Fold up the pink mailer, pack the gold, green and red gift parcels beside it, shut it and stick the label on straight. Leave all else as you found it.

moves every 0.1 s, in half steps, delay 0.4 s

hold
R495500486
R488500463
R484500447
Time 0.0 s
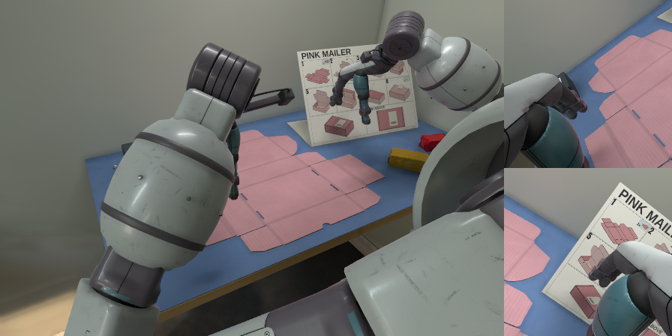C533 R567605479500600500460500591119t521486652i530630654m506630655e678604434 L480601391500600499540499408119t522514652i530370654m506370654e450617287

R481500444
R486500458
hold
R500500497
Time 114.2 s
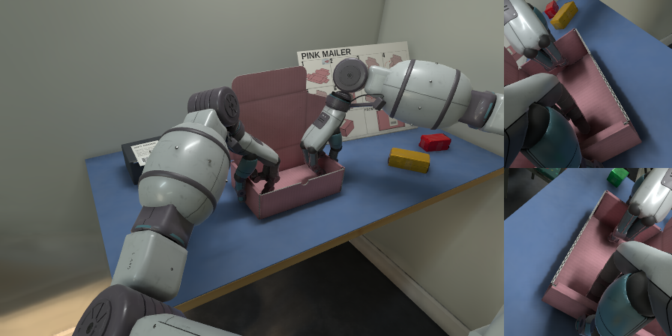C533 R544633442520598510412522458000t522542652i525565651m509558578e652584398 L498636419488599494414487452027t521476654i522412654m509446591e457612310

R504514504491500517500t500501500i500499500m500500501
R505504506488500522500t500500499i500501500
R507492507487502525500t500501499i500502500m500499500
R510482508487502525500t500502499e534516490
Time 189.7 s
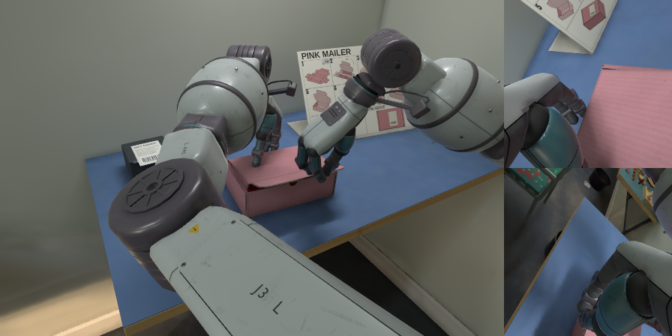C533 R532606398507595530407517468000t520550652i530565655m506563654e650602386 L504621440490597477465475410101t521503654i529381655m506382654e476572321

R503564492t502521492i499485494m500493497 Li502500500
R505566493t504524491i499483493m500494497 Lm500498500
R505552493t504523491 Lt500501500
hold
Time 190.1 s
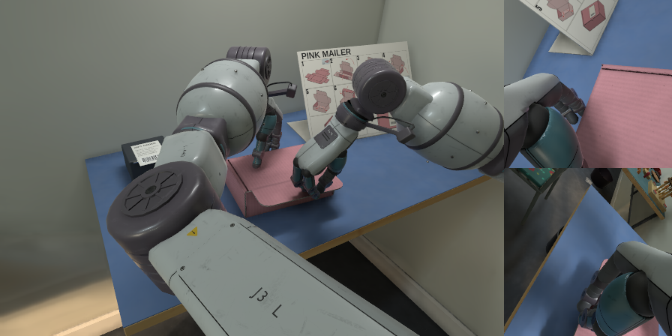C533 R532620400507595530407517468000t521550652i530565655m506563654e652607383 L505621440491597477465476409102t521503654i529379655m506381654e475573321

Rt503520492i497486494
R500504503m501498499
Rt502516494i497489495m501499500 Li501502500
Rt501510496i498493497m500501501
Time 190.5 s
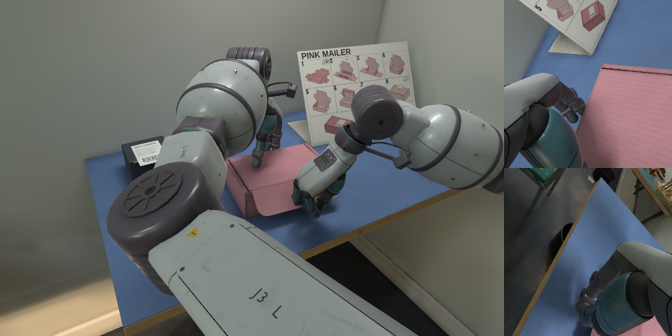C533 R532630398506595531407517468000t521554652i533563654m506559652e656613379 L505621440491597477465476409106t521505653i530378654m506379655e475573320

Rt500503498i498497498m499503502
Rt500499500i499500500m499505503
R500504503 Li501502501
R498500513t500500499 L501498501493502501500
R492494524500502500500 L503496503487504504500
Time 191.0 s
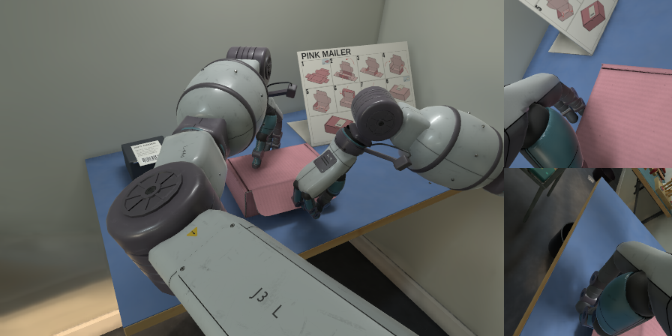C533 R532630398506595531407517468000t521553652i532564655m506559652e656613379 L505621440491597477465476410106t521505653i530379654m506379655e475573321

R490488531497504500500 L503492506480506508500
R491486529496502498500m499504502 L502490509475506512500i501504501
R493482525t500501500 L502488511474508513500
R493480520 L502488511474510513500i501506502
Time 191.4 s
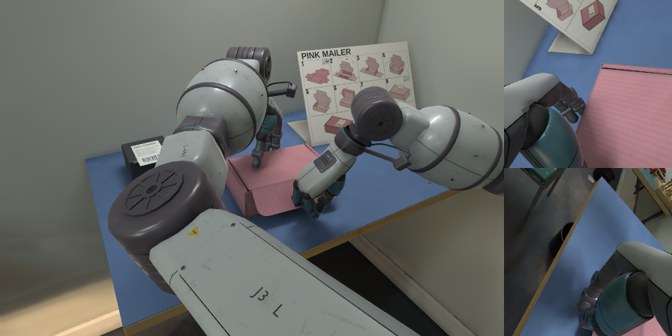C533 R532630399507595530407517468000t521551652i531565655m506560652e655613380 L505621440490596475465473410107t521505653i530377654m506379655e478571323

R495484513 L501492507481508509500
R498492507 Li501507502
Rm500504502 Li502508501
hold
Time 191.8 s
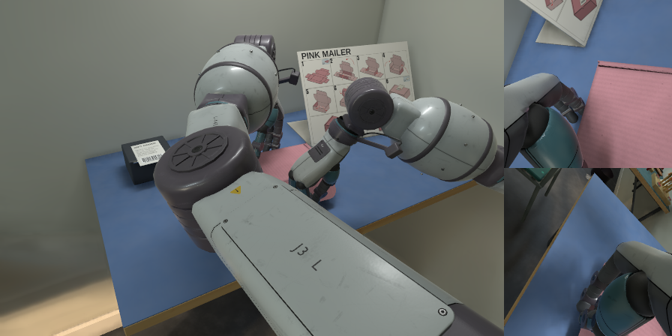C533 R530628404508596528407517469000t521550652i531565655m506560652e652611381 L504619442483591461464458417107t521505653i529376654m506379655e489565331

Li502508501
L500500497497502500500i502508501
R500502503
R503504494500498500500 L499504493507498496500
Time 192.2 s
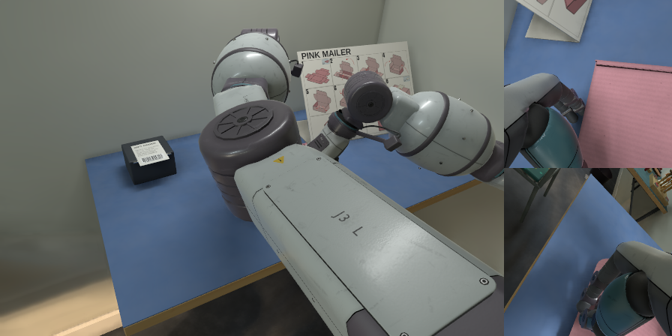C533 R530625405508596528407517469000t521550652i531565655m506560652e651610382 L504617443479587455464450421107t521505653i529377655m506379655e498561336

R506506486 L498508489519492491500
R508512476500498500500 L495512483526490487500i503506501
R510518472i500498499m500503502 L498514483528494486500i502505501
R510524475499498499500 L502514487523496487500
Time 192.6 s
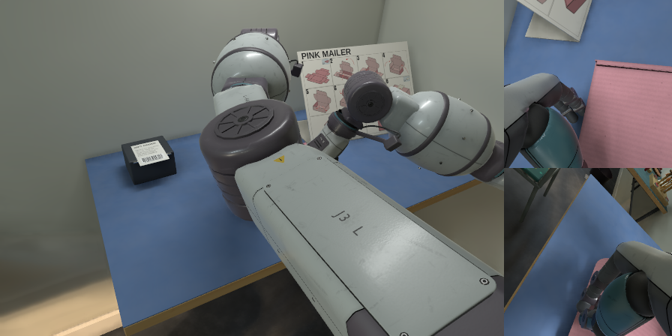C533 R530625405508596529407517469000t521550652i531565655m506560652e651610382 L504617442479587455464450422106t521505653i529378654m506379655e498561337

R509528481496500498500 L503510492516498491500i501503501
R508532488 L502506496510500493500i501502501e473510479
R505530493497500500500 Li500501501
R503520497 Li500501501
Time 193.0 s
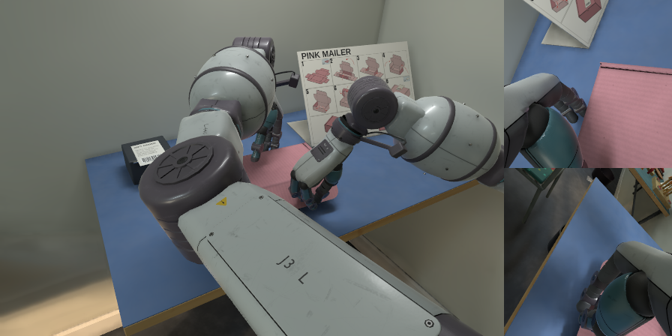C533 R531627401507595529407517467000t521550652i531564655m506561652e653611381 L504620441487594469466467412104t521505653i531382655m506379655e481569326

Li500501500
R500502500t500502500 Li500501500
Li500500499
Li500499500
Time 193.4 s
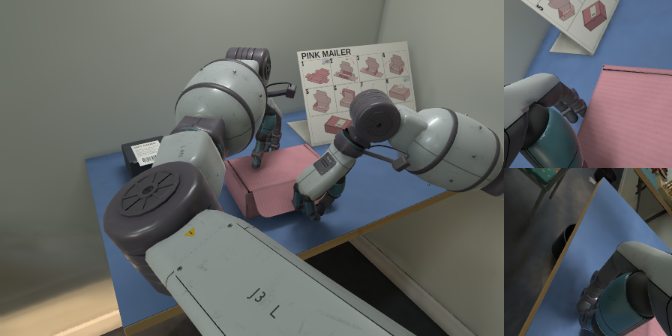C533 R533633397507596527407517467000t521550652i531564654m506561653e656614379 L504621440491597478466476409104t521505653i531382655m506379655e474573320

R497494511503500500500 L501498499493502504500i500499500
R492488524504500502500 L503494497483504508500
R490476531506500503500 L504490502477506510500
R490468531508502503500 L501490507473508511500
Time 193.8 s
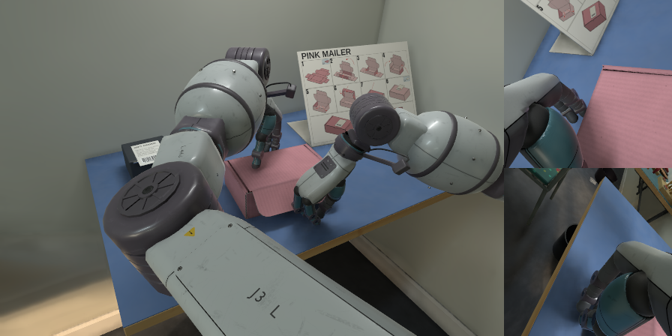C533 R533634397507596527407517467000t520551652i531564655m506563654e656615378 L504621440492597478465476409105t521505653i530381655m506379655e474573320

R490458528 L500492508475508512500i502506501
R492456524500502500500 L500492506480508510500
R492452521496500498500 L498494504484508506500i502507501
R492452521493500498500 L498496504487508506500i502508502
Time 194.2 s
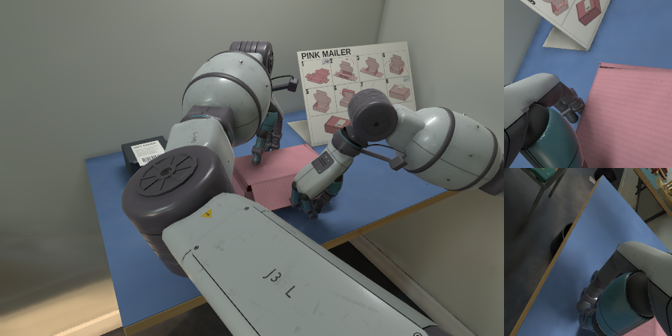C533 R531631401506595530407517467000t520551652i531564655m506563654e654613380 L504619440486593466465464414108t521505653i529375654m506379655e484566328

R494466514 L500496500491506505500i502508502
R498486507 L501498499i501508502
hold
Li501508501
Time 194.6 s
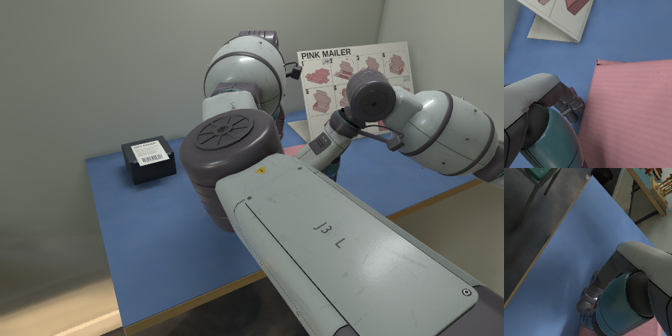C533 R530623405506595531407517467000t520551652i531564655m506564654e651609383 L504618441480588456463452421107t521505653i529376654m506379655e494562334

hold
L499498499
hold
R500498503499502499500 Li501505501
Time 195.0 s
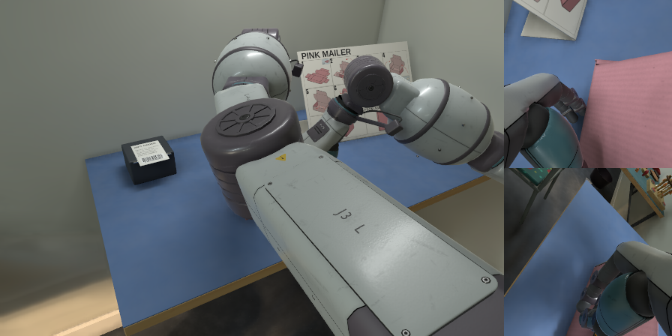C533 R529618407507596529407516466000t520551652i531564655m506563654e649607384 L504617441477585453463448423106t521505653i530378655m506379655e498560337

R495486510490500495500 L500498497i501504501
R492472518479500492500 L499500496500500500500
R489464524474500489500 L497500494500498500500
R487464525475500490500m500499500 L499504493501498499500i501503501
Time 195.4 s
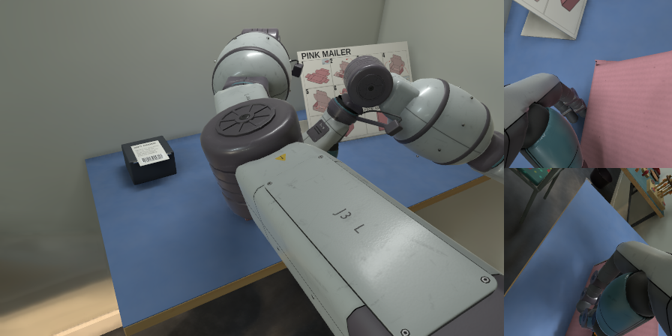C533 R529619407507596529407516466000t520551652i531564655m506564654e649607384 L504617441477585453463448423105t521505653i530381655m506379655e498560337

R489480518489500497500 L500510492509496495500t503497501i501501500
R495504507506500503500 L501512489516492491500
R503516492515500505500 L501514486522490488500t504496501i502499500
R506514483518500508500 L502516485526492487500t504495501
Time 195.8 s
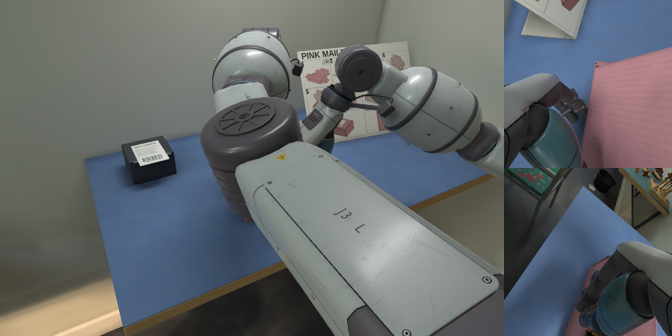C533 R528614409512598517408517464000t520551652i531564655m506564654e642603386 L504617441477585453464447423106t519507653i530382655m506379655e498560337

R505508487514500506500t501502500i499498500 L502514487520496490500i502499500
Lt504495501i501499500
Ri499497499 Lt504495501
L503508500
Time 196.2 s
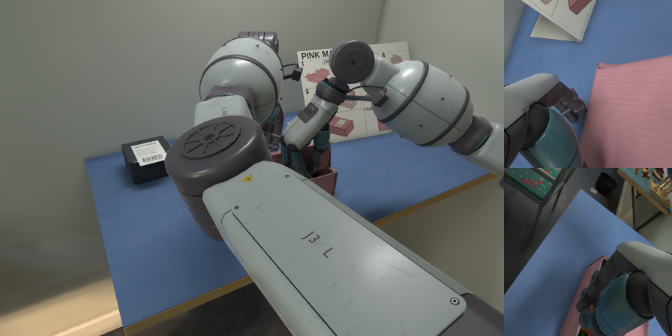C533 R527614410512598517409517463000t520551652i531564655m506563654e641602387 L504618440483590460466456417107t520507653i530382655m506379655e487565330

R500498503
R500498500i500498499 Lt505495501
R506492486500498500500 L499508493507494496500
R514482468500496500500 L497510484513488494500
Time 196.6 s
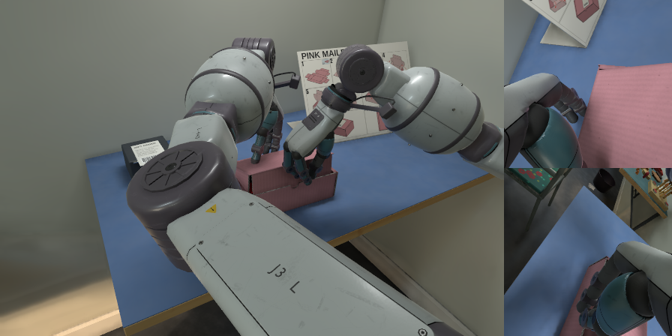C533 R528615409509597523408517464000t520550653i530564655m506563654e644604386 L504619438487593467466464413107t520506653i530379655m506379655e480569325

R510466475494496497500 L495510483517490492500t504496501
R499452499486498494500t501502499 L498508489519494494500t503497501i500501500e457522458
R483460532479500492500 L500510494514498495500t502499501
R475484558481500491500
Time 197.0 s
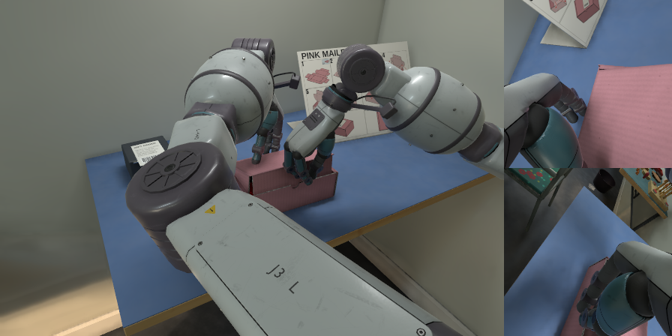C533 R529614408509597523408517463000t520551653i530564655m506563654e645604386 L505619438488594468467466412106t522505653i530379655m506379655e478570324

R475512558486500494500 L499506501503498497500t501501500
R481528544492500497500 L497502500501496499500i500501500
R490542525 L496496498500494500500t500501500i499500500
R495546510e502512496 L494488500500492500500
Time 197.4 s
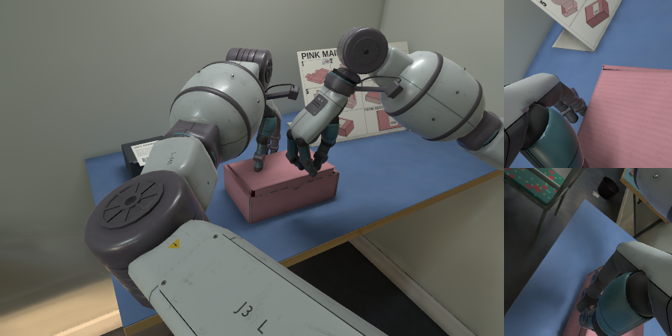C533 R528606408513598513410517460000t520551652i530564655m506563654e637597388 L504621436493597479470478407102t523502654i531379655m506379655e470574316

R499548501e509516495 L491480502500488500500t499502500
R500544500500500500500 L490472504499484501500t498501499
R500532500 L494480503499486501500
L499492501
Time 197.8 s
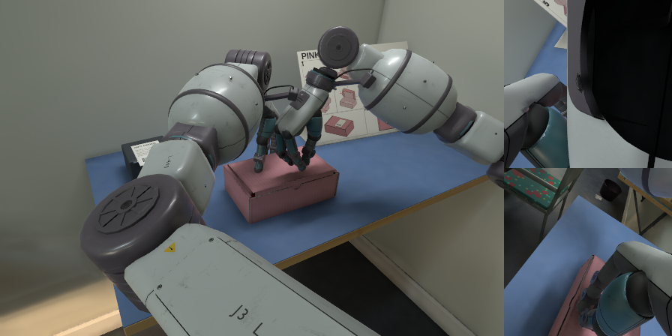C533 R524611416515599507410517459000t520551652i530564655m506563654e633597388 L504621436494597478472477407103t523503654i530380655m506379655e470574316

hold
hold
R507484502 L496476498500494500500
R514456501t501502499i500501500 L494448497500488500500
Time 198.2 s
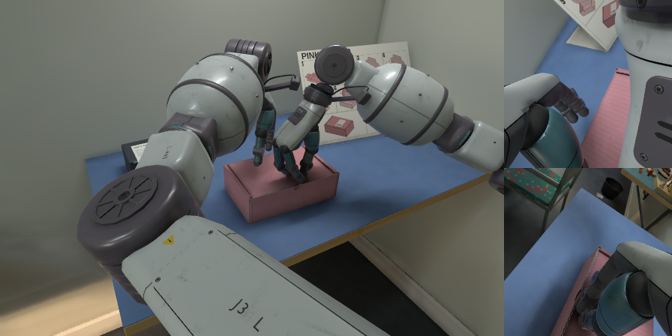C533 R524618416515599507411517459000t520550653i530563654m506563654e634600387 L502616437495597477482477404105t522504653i530380655m506379655e469571316

R526436498500498500500 L493436495500486500500
R536434495 L496442496500488500500
R547440498 L493450498500488500500e496470501
R550446501 L494458503500488500500e497468503
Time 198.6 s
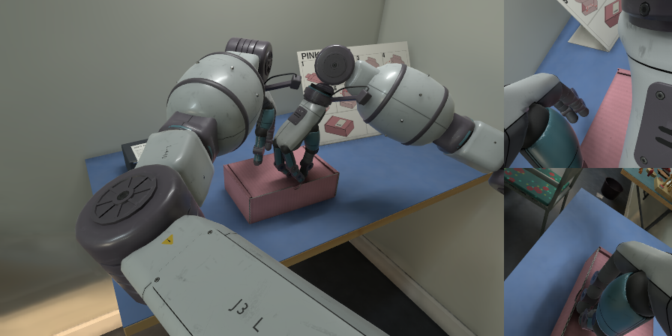C533 R525616416516599507410517459000t520550652i530564654m506563654e634598388 L502613436496597477485477404105t522505653i530380655m506379655e468569316

R533468500i500498500 L496476501e499482501
R511488501
Rt501502500
hold
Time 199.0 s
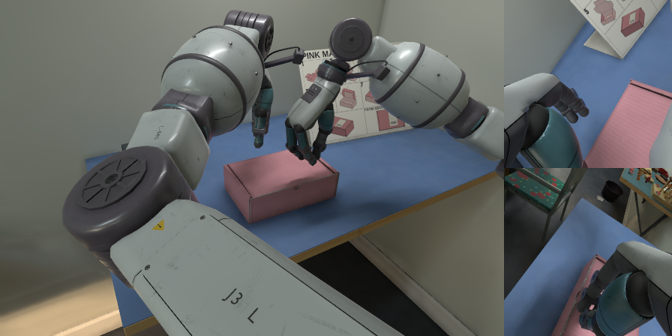C533 R533603416515599507411517458000t520550652i530565654m506563654e640594390 L501601436499597477494477403105t522505653i530380655m506379655e468563316

hold
Lt500501500i499498500m500507499
Lt500504500i497495500m500533491
Lt500507500i494493499m501559466
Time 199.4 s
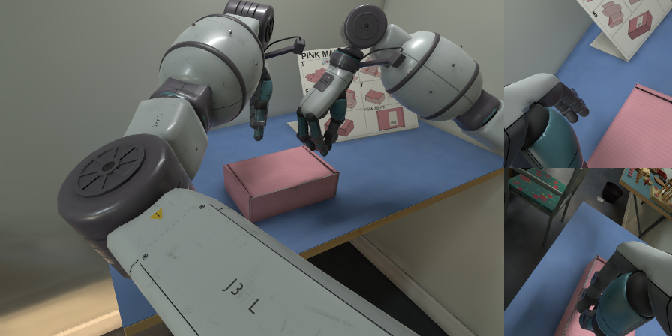C533 R536600416515599507411517458000t520550652i531564655m506563654e641593390 L500599436499597477496477403105t522505653i530380655m506379655e468562316

Lt500507499i493494498m502554446
Lt500505499m501530455
Lm500509476
Lm501503491
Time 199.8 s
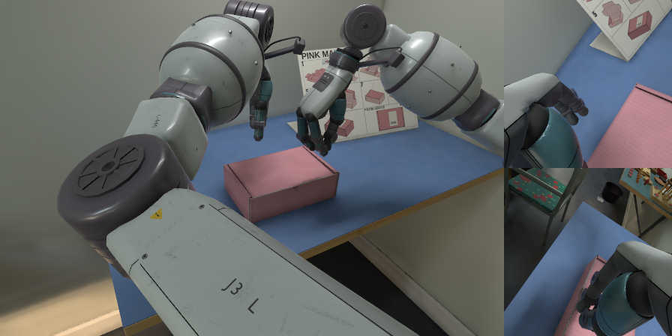C533 R536600416516599507411517458000t520550652i531564655m506563654e641593390 L500599436499597477496477403102t521506653i528376655m506391652e468562316

Rt501503500 Lm501500494
R501496504501502501500 L496498498500498500500t500498501i500502501
R508472530498508507500t501498500i500502500m500504500 L472486496513492502500t500495501i500505501
R517448560496514514500t501490500i500509500m500508499 L445474490524486505500t500492501i500508501
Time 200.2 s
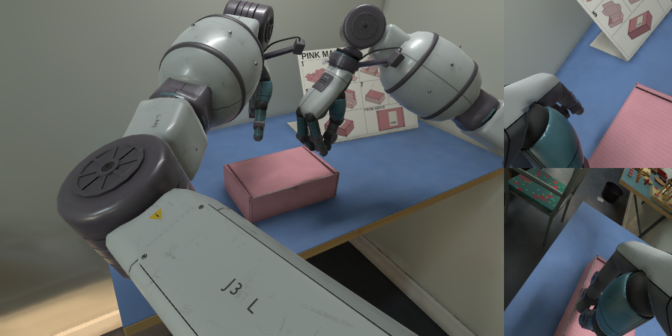C533 R536600416516599507411517458000t520550652i531564655m506563654e641593390 L500599436499597477496477403085t521514652i522371653m508445599e468562316

R523440579496518517500t501485500i500515500m500516500 L429474484529484506500t500490501i500509501
R524446586498518515500i499515500 L427482482532484506500t500489501i500509501
R525456590495518515500i499508500m500509501 L427490485531484507500i500510500e445518431
R525468593496520517500 L426496486531484507500t500496499i500511500e450518430
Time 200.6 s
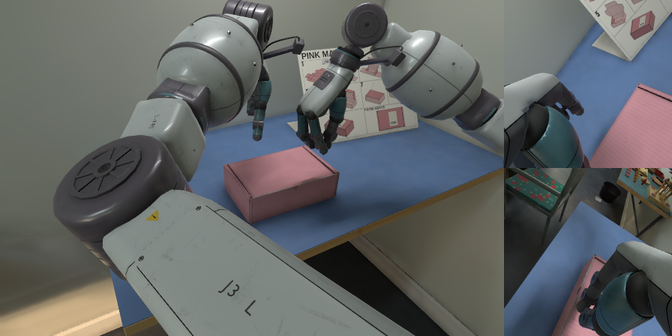C533 R537598418514599506410515460000t520550653i531565655m506564654e641592391 L498598436499598480499480402082t521512652i522373654m509445593e466562314

R526478598498520515500 L427498488531484507500t500498498i500511500
R526486598498518515500 L427504485531484507500t500495499i500510500
R525502596498518515500 L426508486531484507500t500491500i500510500
R524514589498518515500 L426512486531484507500t500490500i500511500
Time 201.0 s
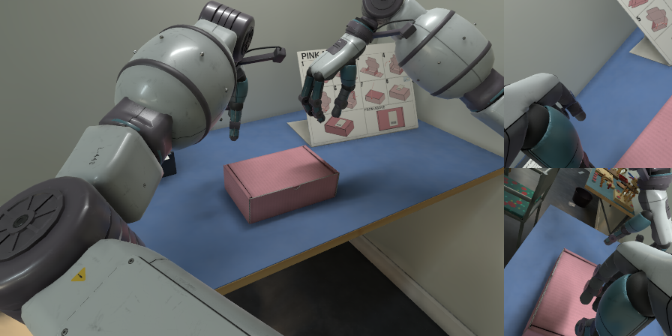C533 R541586439501600501404501474024t521536653i530580655m506580654e644586393 L481593433494600505513506401061t522498655i522388655m509445593e451567297

R514514557501512510500 L427516488531484507500t500489500i500511500e476538438
L430520488532484506500t500490500i501511500e480540440
R500500500 L430524485532484506500t500490500i501511500
L430530485531482507500t500490500i501505500
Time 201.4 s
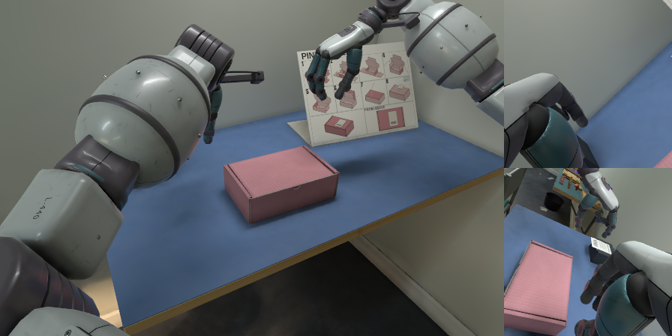C533 R546584459489599498401489488024t521536653i530580655m506580654e644583393 L464593431487596526523529407048t522492653i522401655m509445593e444574283

R499500499500500500500 L433538488531482507500t500490500i501505500
R499502501 L442540493529484509500t500489500i500504500
L463528495520490507500t500500499i500501500
L486512499t500494498i501508498m500500499
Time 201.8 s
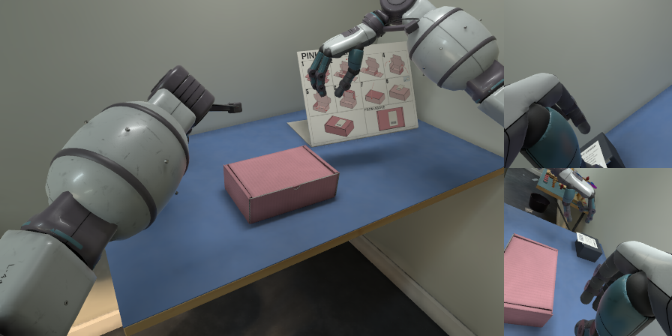C533 R548585464486599499401486491024t521536653i530580655m506580654e644583393 L451597430479588543531548418031t522481653i523413655m509445593e441581274

L497500500t500499500i500501500m499500500
Lt500497501
Lt499498501m500500501
Lt500497500i500502500
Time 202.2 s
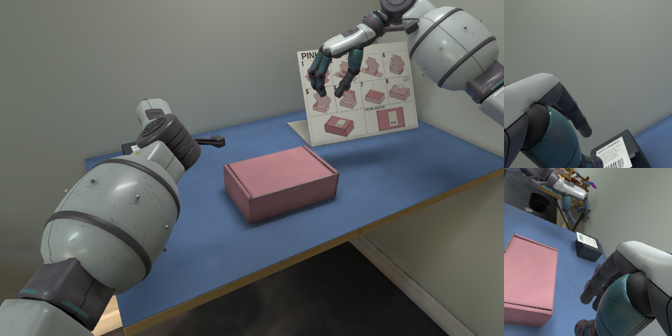C533 R547585464486599499401486491024t521536653i530580655m506580654e644583393 L439603428470577556536564432018t522470653i523418655m509445593e442593267

L500520500504500502500t500498500i500499500e503512494
L499554499513500505500t500498500i500499500e513544485
L497578500518500508500e525570483
Re504494502 L494578505519500509500e532576487
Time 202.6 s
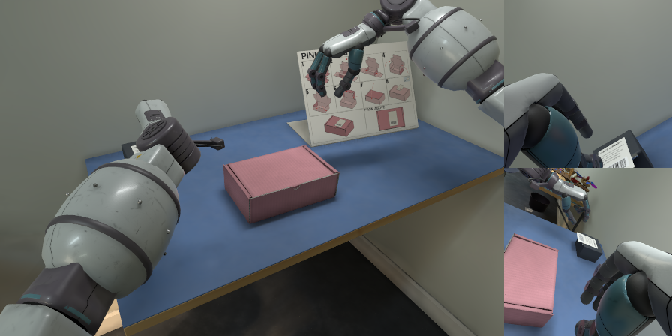C533 R548585464486599499401486491024t521536653i530580655m506580654e644583393 L439603428469577557536564432014t521467653i523420655m508445593e443593266

L489558518515500508500
L487536528510500505500
L484518533506500503500
L483510532
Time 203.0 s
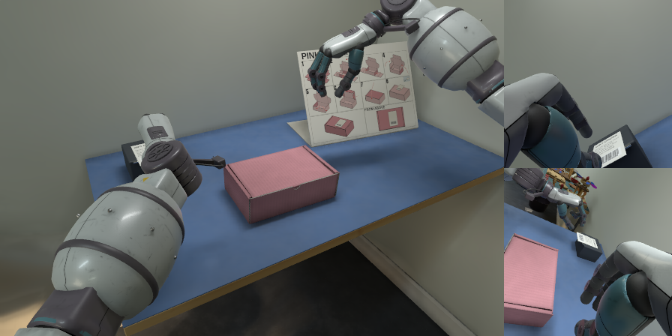C533 R548585464486599499401486491024t521536653i530580655m506580654e644583394 L438614428467570563533572439012t521465653i523419655m509445593e447605264

L486502523
L492500510
hold
hold
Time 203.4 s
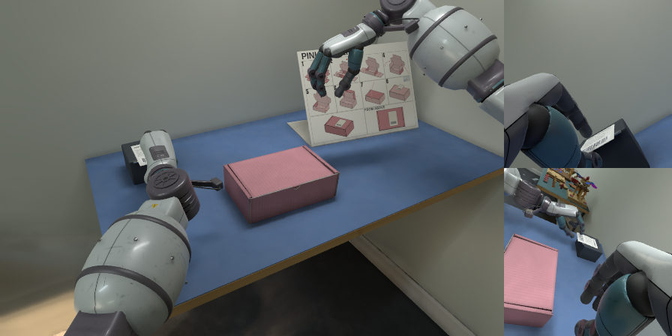C533 R548585464486599499401486491024t521536653i530580655m506580654e644583394 L435620433465565567531576443012t521465653i523419655m509445593e451610267

hold
hold
Lt500498500i500501500
Lt500495500i500505500
